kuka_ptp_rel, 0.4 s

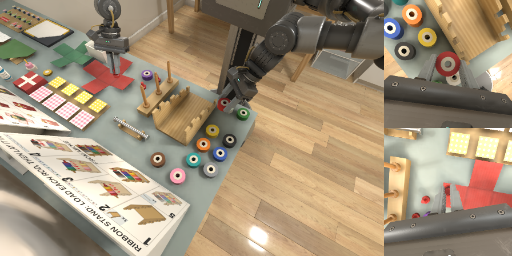R joints 112 41 -124 108 -49 -6 -51, 589 -265 920, 37 17 -91, 44 -90 2, 11. L joints 104 37 -111 134 -57 -22 -39, 462 158 909, 35 -29 -89, -65 -76 -1, 47. Torso joints 682. Camera 903 305 1437, -45 -29 -84, -58 81 3

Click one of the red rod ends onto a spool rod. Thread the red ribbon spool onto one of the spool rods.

R: PTP_REL {A1 5.98, A2 8.68, A3 -0.90, A4 2.90, A5 -0.14, A6 13.74, A7 -27.12}
R: GRIP(0.0)
L: PTP_REL {A1 4.82, A2 -16.40, A3 4.02, A4 -2.78, A5 -1.92, A6 4.63, A7 11.72}
L: GRIP(37.8)
SET_torso({t1 -0.8})
